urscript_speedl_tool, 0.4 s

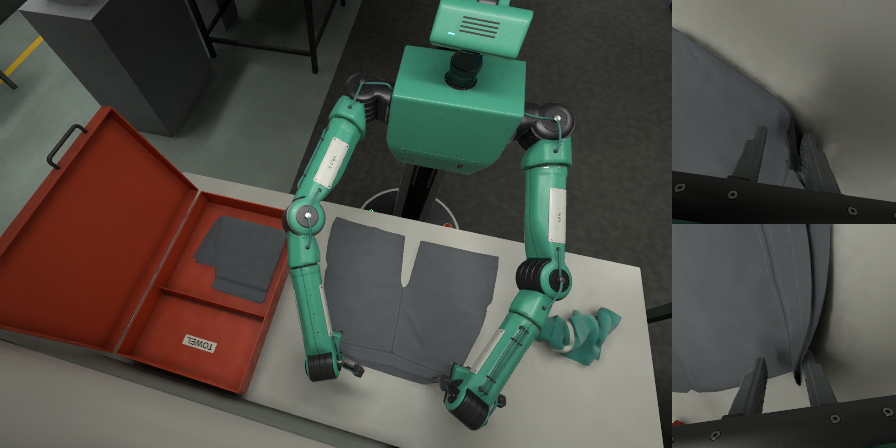R -47 1111 155, 10 91 41, -24 42 -87, 35. L 297 1109 59, 12 91 40, -27 42 -87, 35. Base. Camera 1944, -3 89 45, 100 4 0

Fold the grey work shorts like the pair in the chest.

speedl(in_tool([-0.002, 0.002, -0.008, 0.00, 0.00, 0.00]), a=5) # right
rq_move(174) # right
speedl(in_tool([-0.001, 0.001, -0.006, 0.00, 0.00, 0.00]), a=5) # left
rq_move(174) # left
set_base([0.000, 0.000, 0.000])
